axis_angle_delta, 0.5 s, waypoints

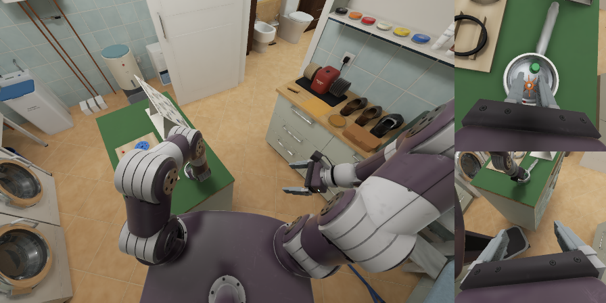R 291 -214 291, 27 63 -73, 94 -34 5, 94. L 430 215 27, 44 37 -82, 62 -78 -2, 27. Base. Camera 12 3 868, 55 3 -83, 6 -100 0

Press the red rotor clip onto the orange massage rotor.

right position: 0.0 0.0 0.0; rotation: -0.58 -0.81 0.04 0.1
left position: 0.1 0.2 2.6; rotation: -0.98 0.17 -0.07 0.6; gripper: 2.3
base: 0.0 -0.1 0.0
